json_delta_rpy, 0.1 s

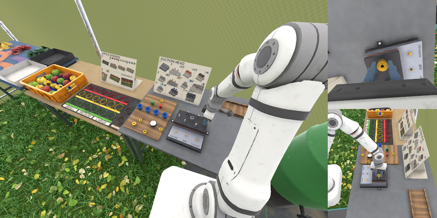R 472 46 125, 0 0 -100, -96 27 0, 29. Base. Camera -2 173 737, 62 19 -77, 29 -96 0

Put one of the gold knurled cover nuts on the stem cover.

{"arm": {"position": {"x": 0.0, "y": 0.0, "z": -2.6}, "grip": 0.00}}
